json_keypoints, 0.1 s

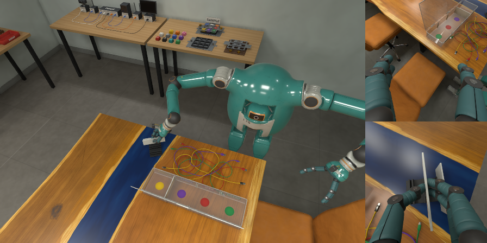R 371 -561 853, 26 -54 -80, -87 -48 4, 0, tips 0 -7 144, 12 7 146, -12 8 146. L 467 309 1036, 46 -54 -70, -77 -64 -1, 126, tips 0 75 145, 12 -74 147, -12 -74 147. Base. Camera 1100 -19 2017, -60 -28 -75, -37 93 -4
{"right": {"points": [339.7, -495.6, 949.3, 379.7, -555.7, 852.9, 362.2, -565.4, 853.8], "thumb": [0.0, -7.1, 144.4], "index": [11.5, 7.2, 146.1], "middle": [-11.5, 7.7, 146.1]}, "left": {"points": [412.0, 374.2, 1120.7, 411.3, 262.5, 1035.5, 523.4, 356.3, 1037.0], "thumb": [0.0, 75.1, 145.4], "index": [11.5, -74.1, 146.5], "middle": [-11.5, -74.1, 146.5]}, "base": [0.0, 0.0, 0.000]}

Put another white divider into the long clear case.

{"right": {"points": [339.8, -495.5, 951.3, 379.7, -555.7, 854.9, 362.2, -565.4, 855.8], "thumb": [0.0, 20.6, 126.4], "index": [11.5, -14.7, 133.7], "middle": [-11.5, -15.3, 133.1]}, "left": {"points": [412.0, 374.2, 1120.9, 411.3, 262.5, 1035.6, 523.3, 356.3, 1037.2]}, "base": [0.0, 0.2, 0.000]}
